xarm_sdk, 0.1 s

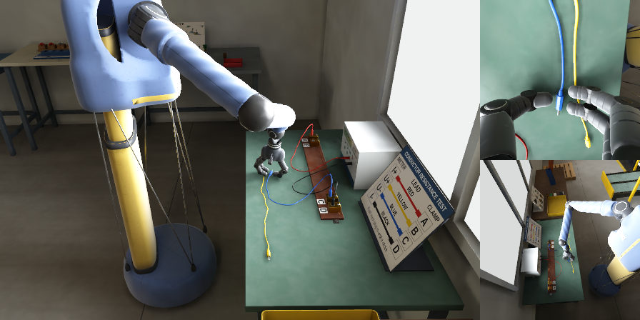R 548 -261 7, -4 18 -98, -87 48 12, 24, tips 0 -24 158, 15 22 160, -15 23 160. Base. Camera 100 -1806 1066, 16 84 -52, 98 -21 -3
arm.set_servo_cartesian([547.9, -260.5, 7.3, 172.9, 8.1, -120.1])
arm.set_gripper_position(132)
arm.move_thumb(0.0, -23.5, 158.4)
arm.move_index(15.2, 22.5, 159.8)
arm.move_middle(-15.2, 22.7, 159.9)
base.move(0.0, 0.0, 0.0)

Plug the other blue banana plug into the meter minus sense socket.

arm.set_servo_cartesian([548.6, -258.4, 3.9, 172.9, 8.1, -120.1])
arm.move_index(15.2, 22.4, 159.7)
arm.move_middle(-15.2, 22.5, 159.9)
